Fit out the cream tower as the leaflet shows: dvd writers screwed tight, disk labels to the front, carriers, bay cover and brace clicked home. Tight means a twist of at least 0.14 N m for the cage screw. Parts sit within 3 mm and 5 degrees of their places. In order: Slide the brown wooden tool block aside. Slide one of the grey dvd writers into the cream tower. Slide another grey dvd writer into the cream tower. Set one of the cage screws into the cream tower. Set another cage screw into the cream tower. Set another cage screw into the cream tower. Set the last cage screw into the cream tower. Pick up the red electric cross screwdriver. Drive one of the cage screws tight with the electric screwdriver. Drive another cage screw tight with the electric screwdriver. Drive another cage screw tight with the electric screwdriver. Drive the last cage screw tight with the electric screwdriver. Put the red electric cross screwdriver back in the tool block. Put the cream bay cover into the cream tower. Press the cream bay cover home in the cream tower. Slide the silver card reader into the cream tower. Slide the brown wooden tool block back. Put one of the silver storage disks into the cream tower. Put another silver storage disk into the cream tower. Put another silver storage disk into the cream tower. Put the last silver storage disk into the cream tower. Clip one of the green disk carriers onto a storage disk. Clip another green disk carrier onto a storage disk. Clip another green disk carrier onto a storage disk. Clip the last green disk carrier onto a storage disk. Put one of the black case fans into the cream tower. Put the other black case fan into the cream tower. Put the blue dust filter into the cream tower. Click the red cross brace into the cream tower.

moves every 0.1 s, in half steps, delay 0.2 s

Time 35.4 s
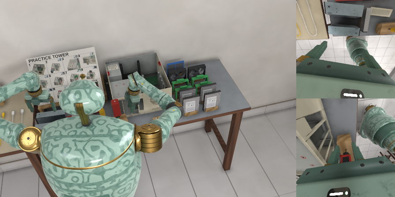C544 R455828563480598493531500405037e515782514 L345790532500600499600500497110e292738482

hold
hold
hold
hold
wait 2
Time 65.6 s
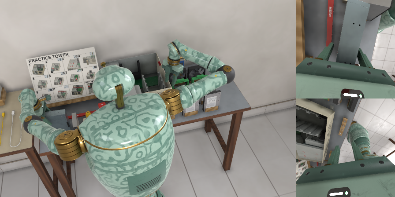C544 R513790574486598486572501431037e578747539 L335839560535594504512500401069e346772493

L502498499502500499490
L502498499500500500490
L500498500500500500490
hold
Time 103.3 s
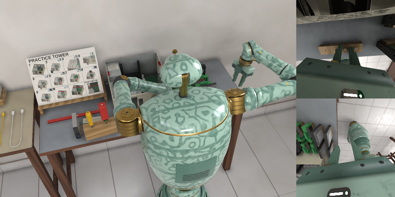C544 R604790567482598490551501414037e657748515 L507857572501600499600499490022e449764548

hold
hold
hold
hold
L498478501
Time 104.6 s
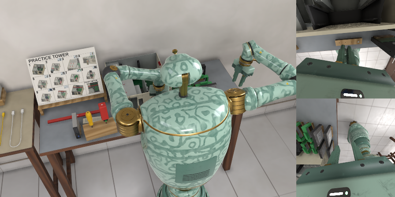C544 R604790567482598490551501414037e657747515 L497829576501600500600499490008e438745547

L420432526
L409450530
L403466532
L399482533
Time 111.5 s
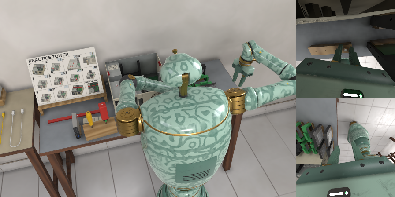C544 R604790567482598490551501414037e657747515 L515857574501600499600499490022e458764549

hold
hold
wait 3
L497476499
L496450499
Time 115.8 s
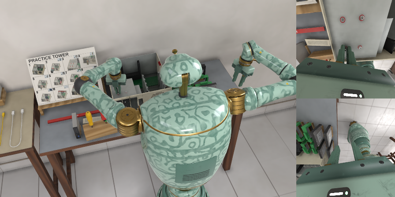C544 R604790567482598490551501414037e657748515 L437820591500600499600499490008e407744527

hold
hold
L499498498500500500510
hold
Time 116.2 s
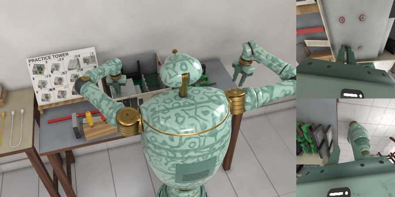C544 R604790567482598490551501414037e657748515 L437821591500600499599500490008e408745528

hold
hold
L500494500
L499472498502498499500
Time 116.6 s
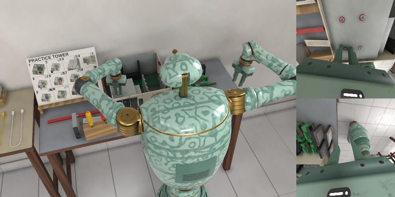C544 R604790567482598490551501414037e657747515 L437821590500600499599500489018e408745528

L497448491502496499540
L485438469504490499540
L474438447508482499540
L467446433511478501512
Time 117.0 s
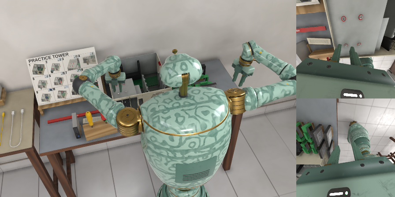C544 R604790567482598490551501414037e657748515 L437816590501600500600499491027e406742526

L463454426511476501500
L460466423511476501500
L458476419511478501500
L458486417511478501500
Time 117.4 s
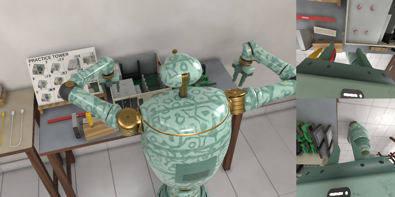C544 R604790567482598490551501414037e657747515 L430804577500600508600500506068e395736510

L458494419509478503500
L467498433507482502500
L476498453505486503500
L487500475
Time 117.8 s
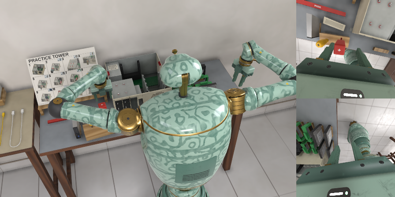C544 R604790567482598490551501414037e657747515 L420800558496598518597499524068e387739487

hold
hold
hold
hold
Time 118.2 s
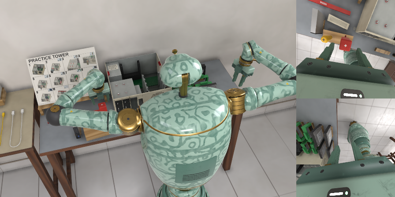C544 R604790567482598490551501414037e657747515 L417799553494598520596500529068e385742479

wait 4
L499520503500498500500
L497540505
L497546505500498500500
L497546505
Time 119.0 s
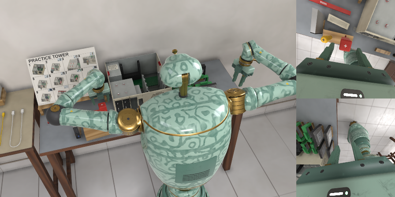C544 R604790567482598490551501414037e657747515 L417801554494598519596500529068e385743480

L499544504
L499540503e499500509
L499536503
L499530503
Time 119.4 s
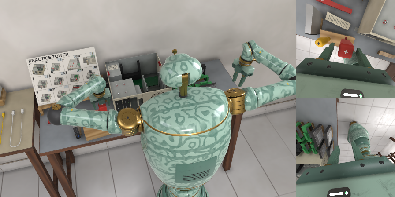C544 R604790567482598490551501414037e657748515 L417812555494598519595500530068e385745482

L500518500
hold
hold
L500498500502500499460
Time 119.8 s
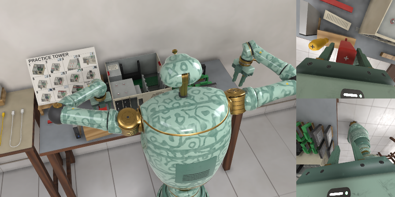C544 R604790567482598490551501414037e657748515 L417818555494598519595500530068e385745484

L500498500500500500460
L500500500500500500460
L500500500500500500490
L499500498500498500490
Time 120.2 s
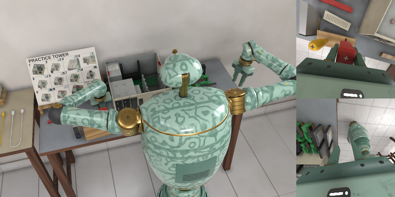C544 R604790567482598490551501414037e657748515 L417818555494598519595500530041e385745484

L499500498500498500490
hold
hold
hold
hold
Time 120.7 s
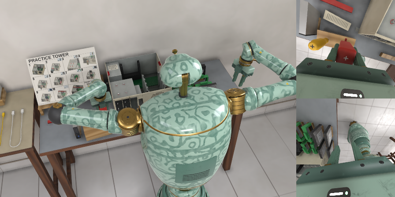C544 R604790567482598490551501414037e657748515 L417818555494598519595500531042e385745484

L500468500
L500438500
L500418500
L500410500
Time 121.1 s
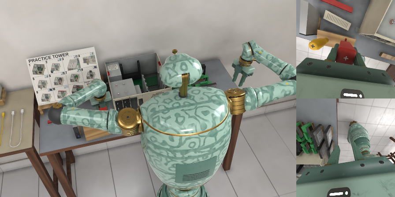C544 R604790567482598490551500414037e657748515 L417816555494598519595499531042e385745483

L503402501
L503396503500502500500
L508392512
L515392525500502500500e514446529
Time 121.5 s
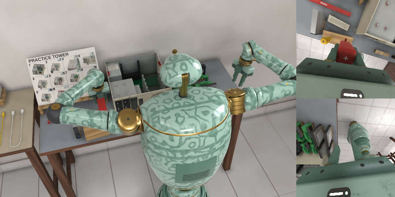C544 R604790567482598490551501414037e657748515 L417800555494598519595500531042e385741481

L527410550500506500500e524436553
L542430575501508502500
L550454589501508502500
L553472596502508499500
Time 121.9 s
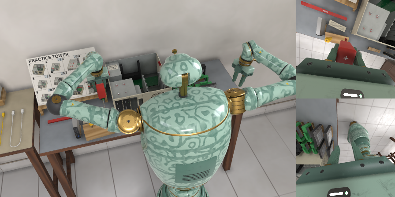C544 R604790567482598490551501414037e657747515 L420776561495598519596499528042e388730487

L553486596502506499500
L551496590503506501500
L537518566
L520536535
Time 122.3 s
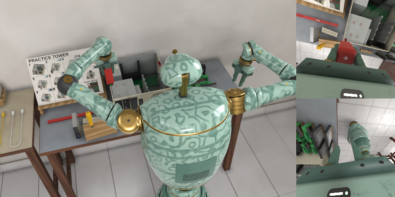C544 R604790567482598490551501414037e657748515 L430770579496598518597500524042e399721508

L506526511
hold
hold
L502498499
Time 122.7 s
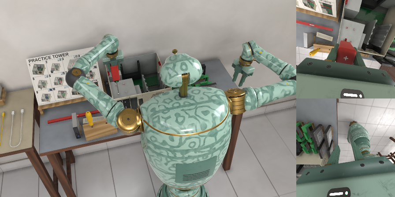C544 R604790567482598490551500414037e657748515 L436776591496598519598500522042e404723517

hold
hold
hold
hold
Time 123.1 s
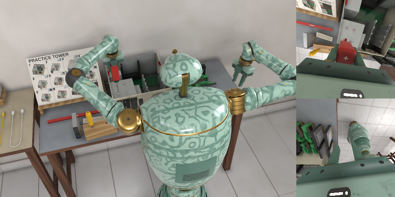C544 R604790567482598490551501414037e657748515 L437776591496598519598500521042e404723517

hold
L499502498502502499500
L498508501
L498512501
L500512500
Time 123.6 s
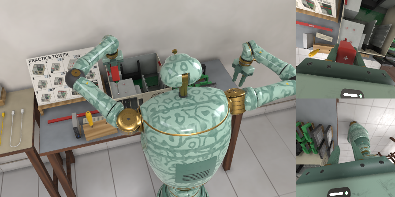C544 R604790567482598490551501414037e657748515 L436776591496598520598500521042e404724516

L501512497
L501512497
hold
hold
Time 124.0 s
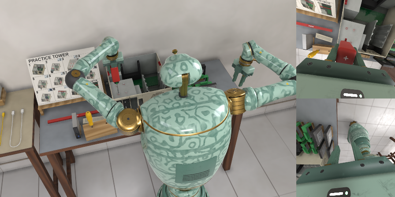C544 R604790567482598490551501414037e657748515 L436778591496598521598500521042e403725517

hold
hold
L499512498
hold
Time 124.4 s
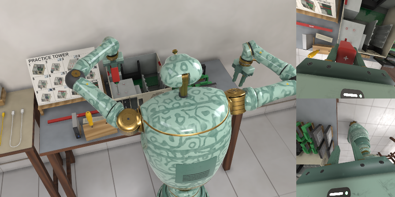C544 R604790567482598490551501414037e657748515 L436778592495598521598500521042e403725517

hold
hold
hold
hold
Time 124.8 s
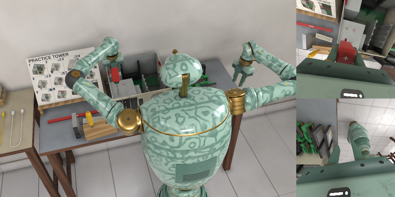C544 R604790567482598490551501414037e657748515 L436778591496598521598500521042e403725517

hold
hold
hold
hold
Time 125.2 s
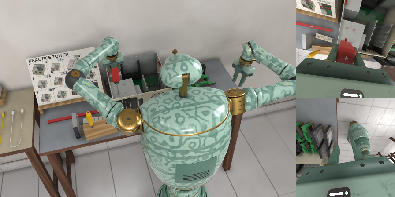C544 R604790567482598490551501414037e657748515 L436779591496598521598500521042e403725517

hold
hold
hold
hold
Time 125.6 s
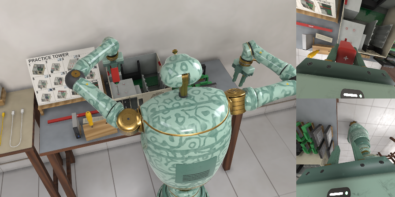C544 R604790567482598490551501414037e657748515 L436779592496598521598500521042e403725517

hold
hold
hold
hold
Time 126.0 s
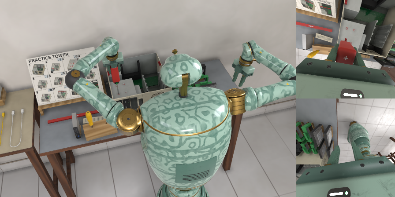C544 R604790567482598490551501414037e657748515 L436779591496598521598500521042e403725517

hold
hold
hold
hold
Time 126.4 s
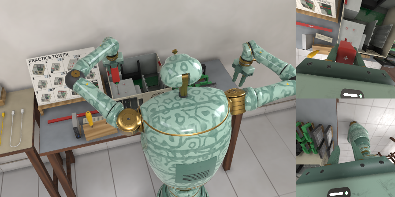C544 R604790567482598490551501414037e657748515 L436779592496598521598500521042e403725517

hold
hold
hold
hold
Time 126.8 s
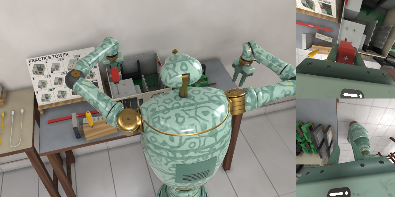C544 R604790567482598490551501414037e657748515 L436779591495598521598500522042e403725517

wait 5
L499502498497504499500
L499496498497502499500
L501494497497498499500
L501492497500496500500
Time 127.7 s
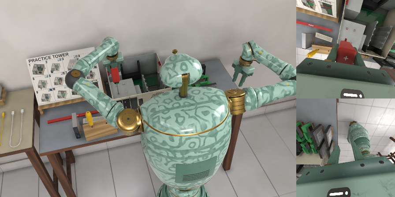C544 R604790567482598490551501414037e657748515 L436779592495598521597500523042e403725517

L501488497500496500500
L501486497500496500500
L501484497
L499486498500498500500
